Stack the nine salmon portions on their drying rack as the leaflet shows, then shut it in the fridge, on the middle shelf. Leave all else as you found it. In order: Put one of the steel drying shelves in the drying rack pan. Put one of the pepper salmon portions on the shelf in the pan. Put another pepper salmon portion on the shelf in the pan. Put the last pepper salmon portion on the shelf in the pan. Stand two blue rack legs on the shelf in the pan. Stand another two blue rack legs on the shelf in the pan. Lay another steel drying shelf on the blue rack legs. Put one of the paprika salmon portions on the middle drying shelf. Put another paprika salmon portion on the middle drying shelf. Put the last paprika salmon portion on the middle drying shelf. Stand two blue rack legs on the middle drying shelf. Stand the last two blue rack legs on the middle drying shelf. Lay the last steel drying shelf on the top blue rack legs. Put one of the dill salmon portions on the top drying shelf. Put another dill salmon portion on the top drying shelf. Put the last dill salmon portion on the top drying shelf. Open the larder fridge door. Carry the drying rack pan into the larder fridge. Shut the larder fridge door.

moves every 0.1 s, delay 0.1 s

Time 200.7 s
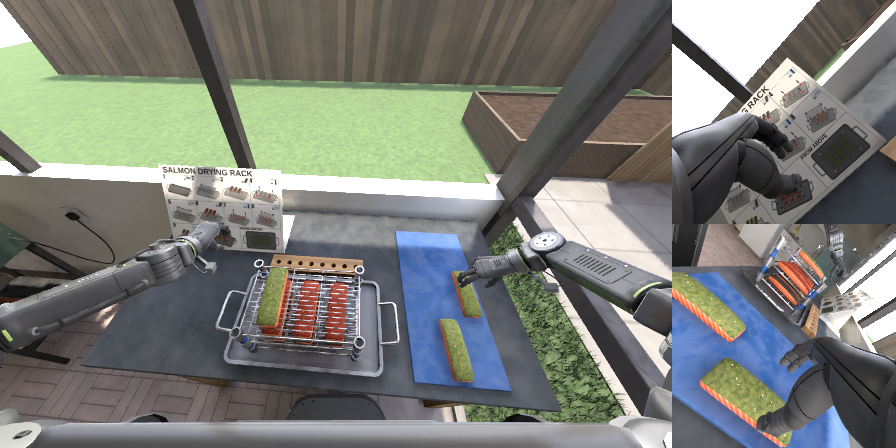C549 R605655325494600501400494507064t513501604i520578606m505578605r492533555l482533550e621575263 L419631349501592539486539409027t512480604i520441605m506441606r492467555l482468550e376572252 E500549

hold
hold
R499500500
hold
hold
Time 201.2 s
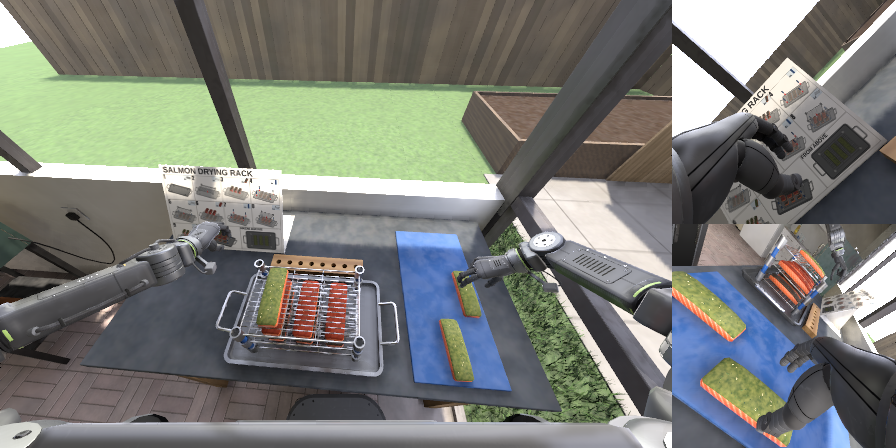C549 R605655325495600501400495507064t513501604i520578606m505578605r492533555l482533550e621575263 L419631349501592539486539409027t512480604i520441605m506441606r492467555l482468550e376572252 E500549

R499500499
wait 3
R500511498
R501524498
R501533498500501500500
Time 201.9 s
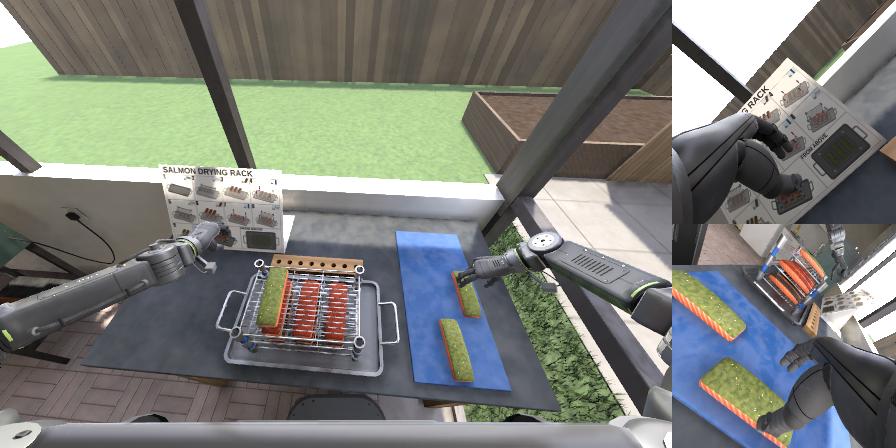C549 R604656325495600501400495507064t513501604i520578606m505578605r492533555l482533550e620575264 L419631349501592539486539409027t512480604i520441605m506441606r492467555l482468550e376572252 E500549

R501533498
R500522499
R500511499
hold
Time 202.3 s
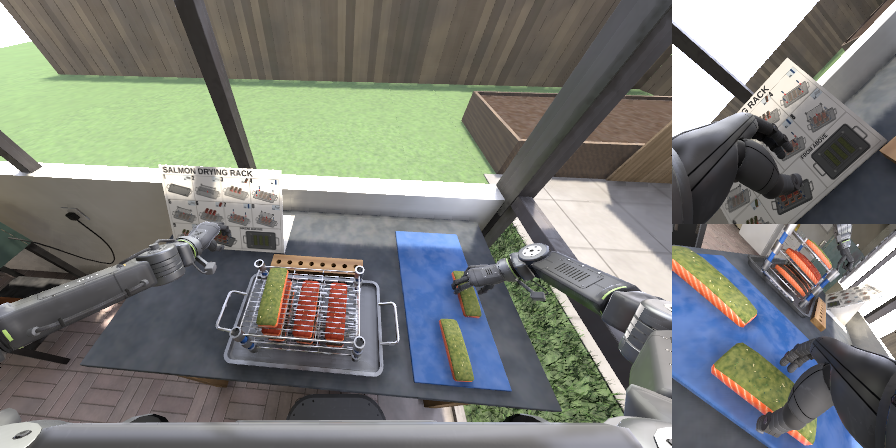C549 R605667325494600501400494508064t513501604i520578606m505578605r492533555l482533550e616582267 L419631349501592539486539409027t512480604i520441605m506441606r492467555l482468550e376572252 E500549

Rt500503500i500498500m500497500
Rt500509500i500492500m500492500
Rt500512500i500489500m500488500
Rt500512500i500489500m500488500
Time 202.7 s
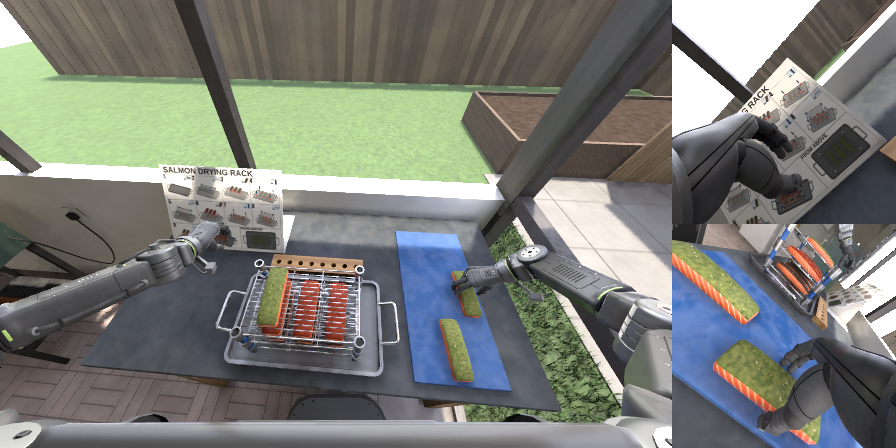C549 R605668325495600501400495508058t513504605i520575606m505574605r492533555l482533550e615583268 L419631349501592539486539409027t512480604i520441605m506441606r492467555l482468550e376572252 E500549

Rt500502500i499500500m500499500
Rt500506500i499499500m500498499r500500499l500500499
Rt500512498i499497499m500496498r500500497l500500498
Rt501514498i500494499m500494498l501500498
R499496499t501515497i500492499m500491498l501500498
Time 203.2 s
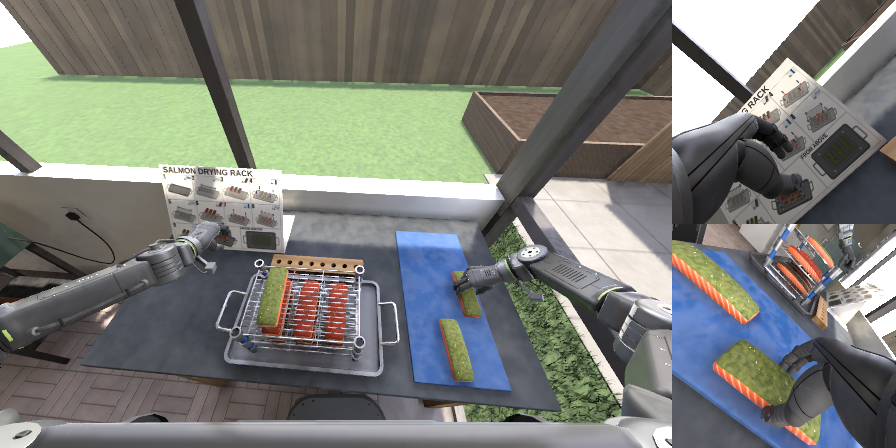C549 R605668325495600501400495508045t513511605i519569605m505568605r492533554l482533549e615583267 L419631349501592539486539409027t512480604i520441605m506441606r492467555l482468550e376572252 E500549

R499478499t501515498i500491500m500490499r500500498l501500498
R499458499r500500498e517473488
R497445498i499492499r500500498l500500498e521466484
R491443496e519467483
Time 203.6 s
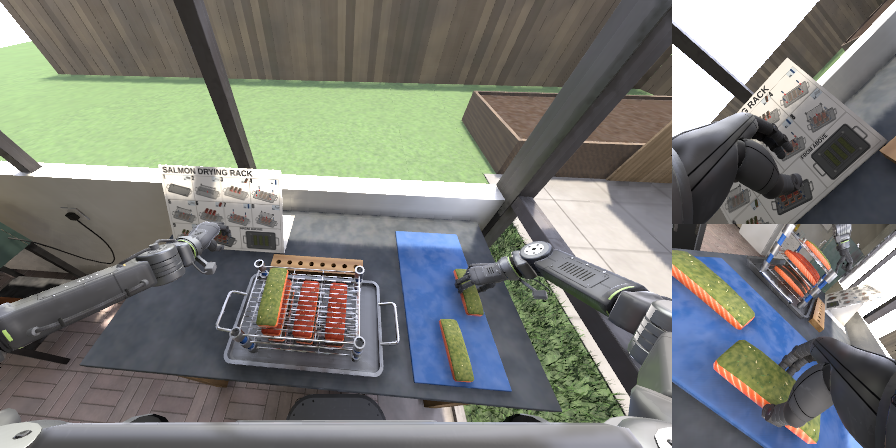C549 R605662325495600501400495508042t513512604i520567606m506567606r492533551l483533547e618579265 L419631349501592539486539409027t512480604i520441605m506441606r492467555l482468550e376572252 E500549

R477451494r500500498l500500498
R462460492
R449469490
R441474488
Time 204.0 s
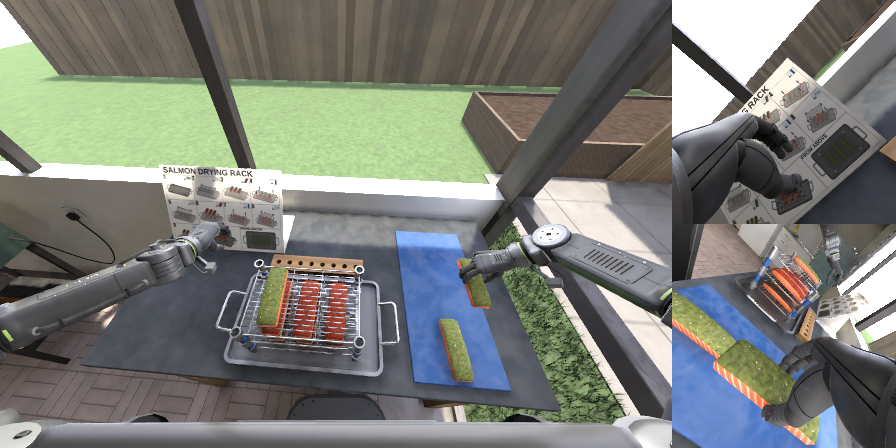C549 R598644324496600501400495508042t513512605i520566605m505566606r492533549l482533545e624569259 L418631349501592539486539409027t512480604i520441605m506441606r492467555l482468550e376572252 E500549

R437477487t501516497i500494499r500501499l500501499
R435477486
R435477487
R435477487500499501500e496499512
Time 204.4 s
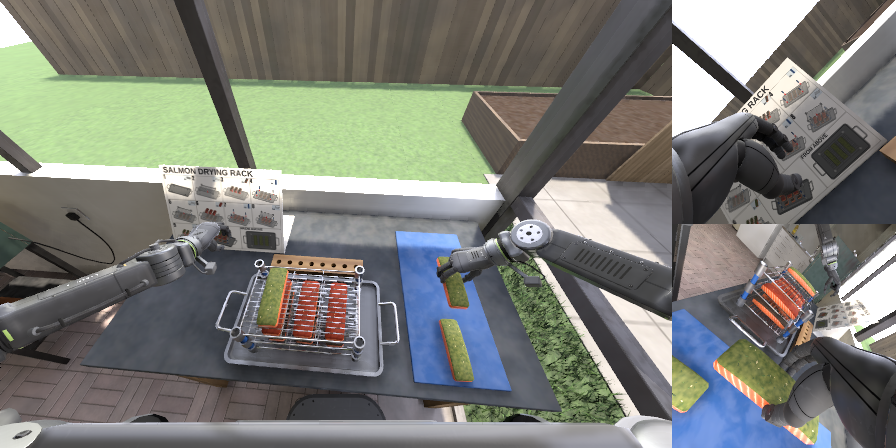C549 R577636320496600501400496508042t513512604i520567605m505566606r492534548l482534544e626566256 L419631349501592539486539409027t512480604i520441605m506441606r492467555l482468550e376572252 E500549

R435479487r500501499l500501499e493502518
R435481487e491503522
R434484488
R434487488
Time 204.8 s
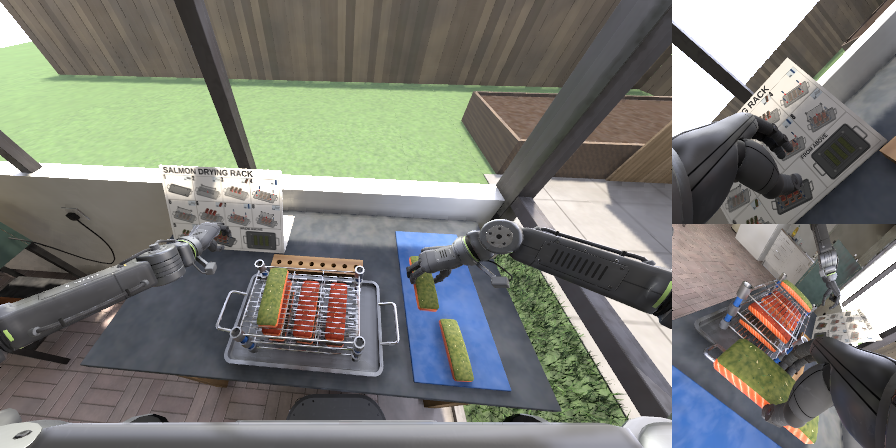C549 R554629316496600501400496507042t513512604i520567605m506566606r492535547l482535543e624566261 L419632349501592539486539409027t512480604i520441605m506441606r492467555l482468550e376573252 E500549

R434492488r499501500
R433495489
R432498489
R432499489e462516543
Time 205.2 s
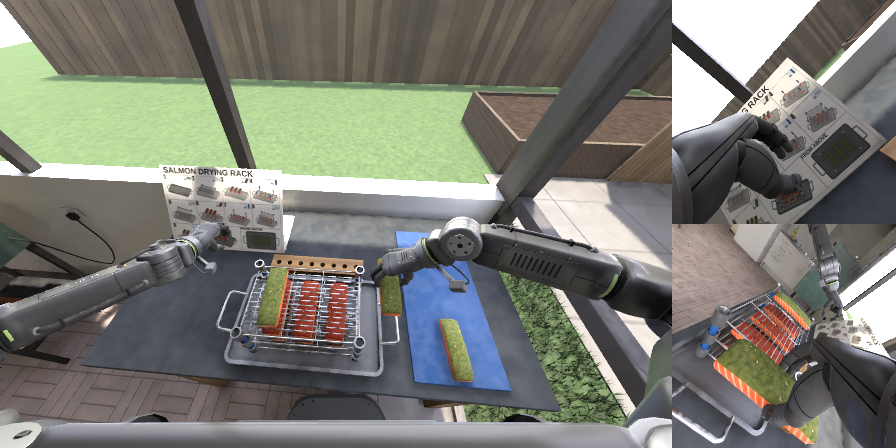C549 R531626312496600501400495507042t513512604i520567605m506566606r491535547l482535543e617571273 L419632349501592539486539409027t512480604i520441605m506441606r492467555l482468550e376573252 E500549

R432499488
R433499489
R434500489
R435501490
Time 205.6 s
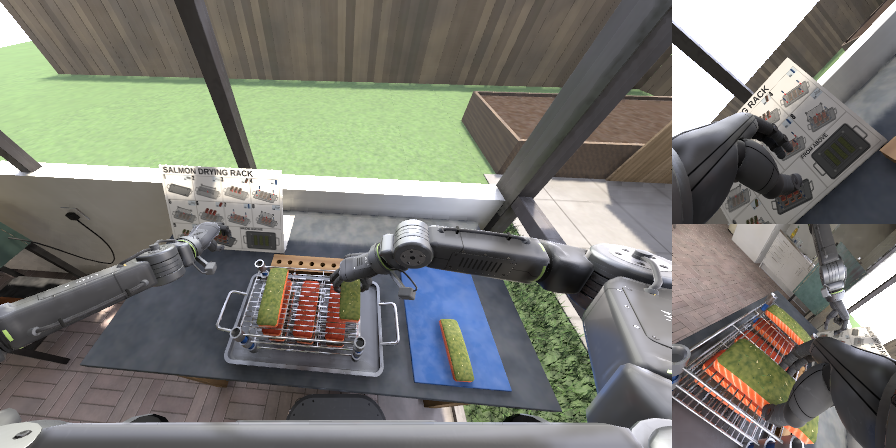C549 R507626309495600501400495507042t513512604i520567605m506566606r491536547l482535543e603576288 L419631349501592539486539409027t512480604i520441605m506441606r492467555l482468550e376572252 E500549

R440505492
R448508495
R466506498
hold
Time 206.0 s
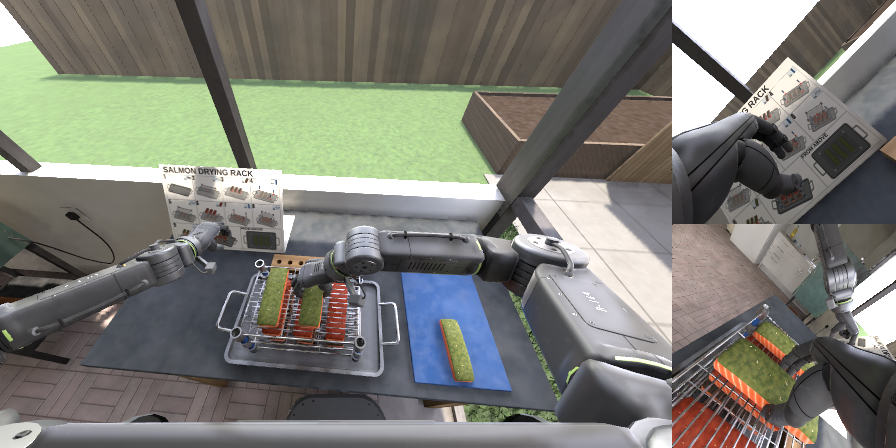C549 R486628306495600501400495507042t513512604i520567605m506566606r491536547l482535543e585583297 L419632349501592539486539409027t512480604i520441605m506441606r492467555l482468550e377572252 E500549

R497501499
hold
hold
hold
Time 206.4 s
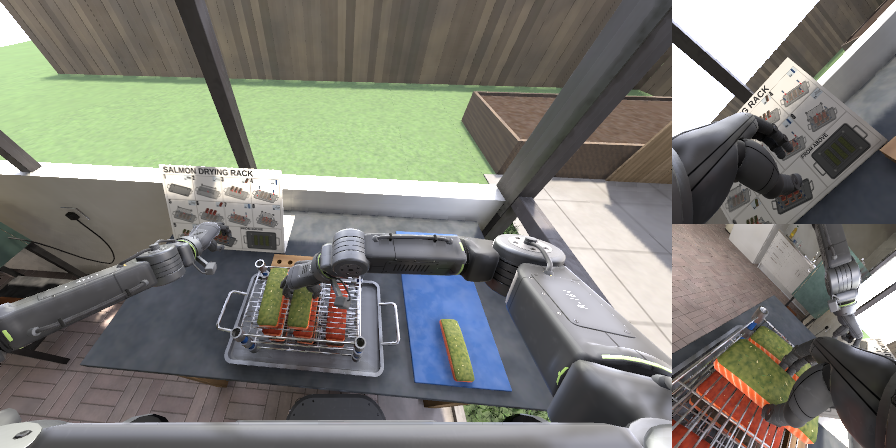C549 R481629306495600501400495507042t513512604i520567605m506566606r491536547l482535543e581585298 L419631349501592539486539409027t512480604i520441605m506441606r492467555l482468550e377572252 E500549

hold
R502499499
hold
hold
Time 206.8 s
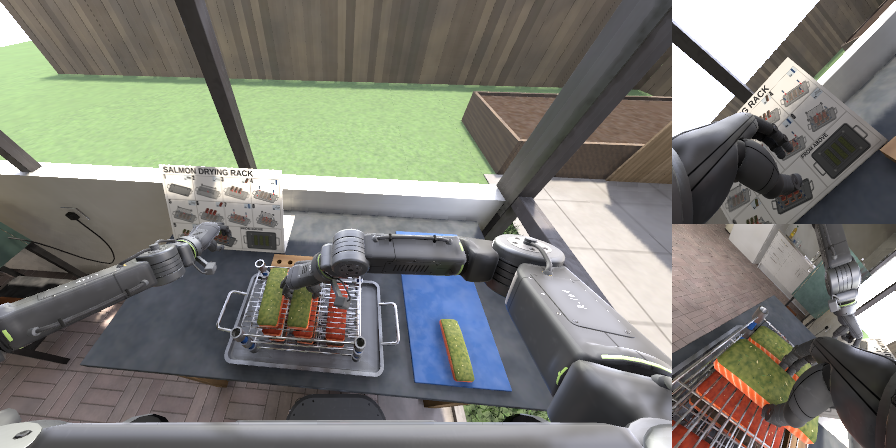C549 R482629306495600501400495507042t513512604i520567605m506566606r491536547l482535543e581585298 L419632349501592539486539409027t512480604i520441605m506441606r492467555l482468550e377572252 E500549

hold
hold
R501504499
R501509499
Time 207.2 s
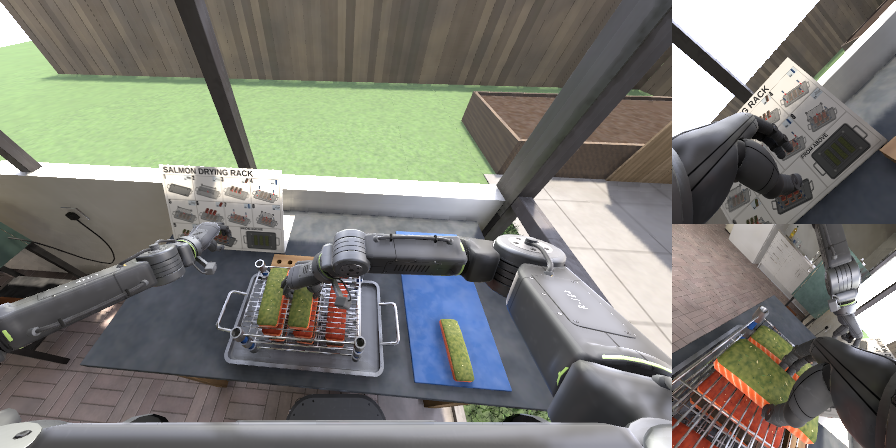C549 R482629306495600501400495507042t513512604i520567605m506566606r491536547l482535543e581585298 L419631349501592539486539409027t512480604i520441605m506441606r492467555l482468550e377572252 E500549

R501512499
R502512499t501512499i499495500m500494498
R502509499t500504500i500498500m500498500
Rt500499500i500501500m500501500
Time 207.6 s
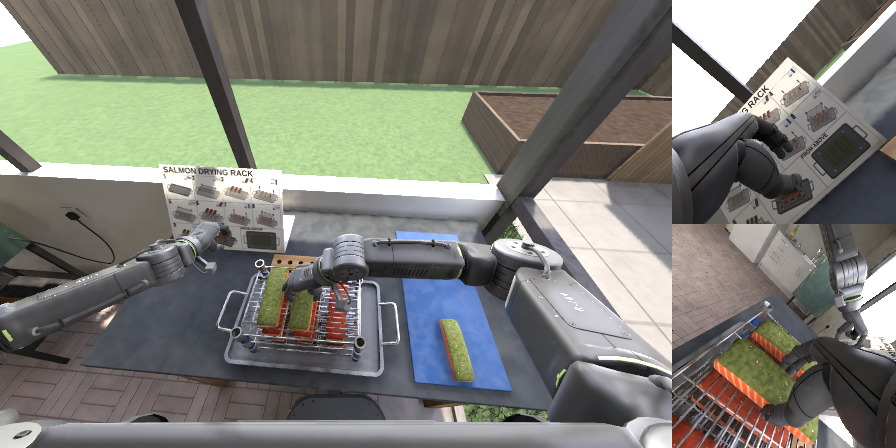C549 R482633306495600501400495507042t513512604i520567605m506567606r491536547l482535543e581586297 L419631349501592539486539409027t512480604i520441605m506441606r492467555l482468550e377572252 E500549

Rt500499500i500501500m500501500
R501500499t500499500i500502500m500502500
Rt500498500i500502500m500502500
Rt500496500i500505500m500505500r500500501l500500501
Ri500504500m500504500r500499504
Ri500501500m500502500r500499503l501498504
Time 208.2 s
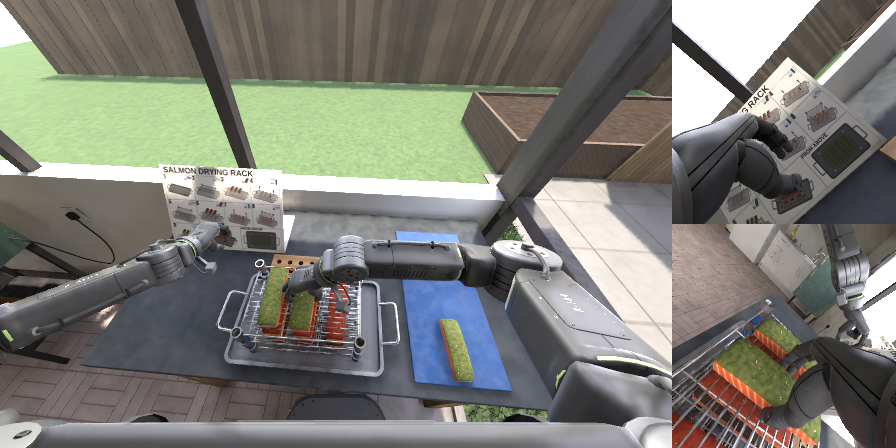C549 R482634307495600501400495507050t513508605i520571605m506571606r491536548l482535543e581587297 L419632349501592539486539409027t512480604i520441605m506441606r492467555l482468550e377572252 E500549

Rt499499500r500499505l501497504
R502497499t499497500i500502500m500502500r500499504l501499504
R506485499t500495500i500505500m500505500r500499504l500500503
R513474499t500496500r500500502l500500502
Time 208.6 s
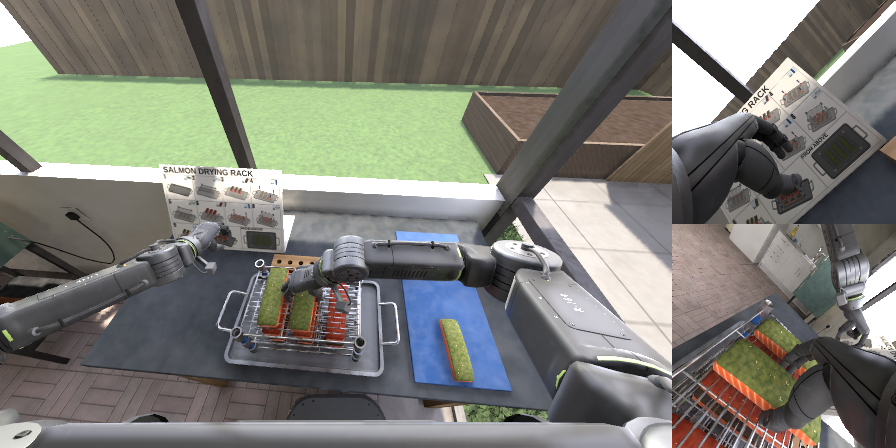C549 R482634307495600501400495507055t513505605i520573605m506573606r491534553l482533547e581587297 L419631349501592539486539409027t512480604i520441605m506441606r492467555l482468550e377572252 E500549

R529475499e527480497
R545483499t500499500l500500501
R557492498
R563496498500499500500
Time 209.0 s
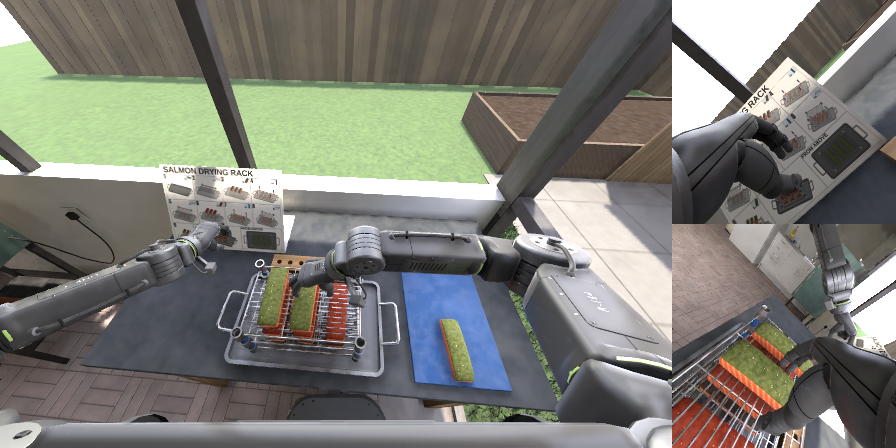C549 R491626306495600501400495507063t513501605i520577605m506578606r491534555l482533549e590581296 L419632349501592539486539409027t512480604i520441605m506441606r492467555l482468550e377572252 E500549

R566499498
R566499499
R566500498500499499500
R565501497
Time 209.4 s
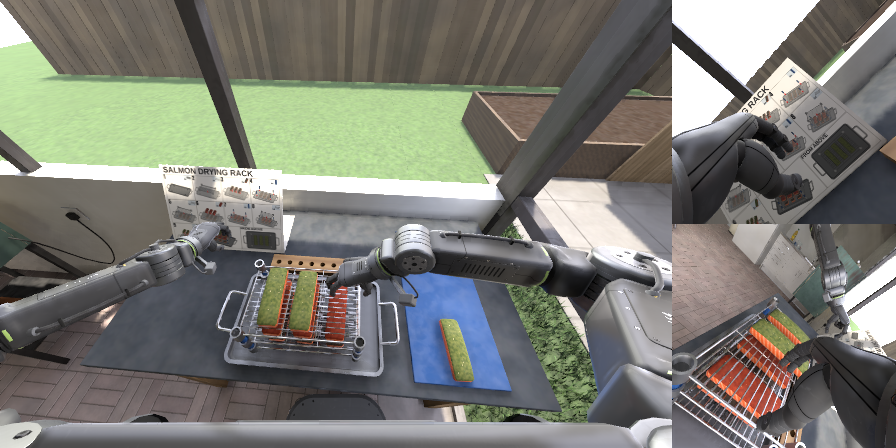C549 R512625306494600502400494507064t513501605i520577605m506578606r491534555l482533550e608575283 L419631349501592540486539409027t512480604i520441605m506441606r492467555l482468550e376572252 E500549

R564504494
R563507491500499500500
R561512486
R559516482
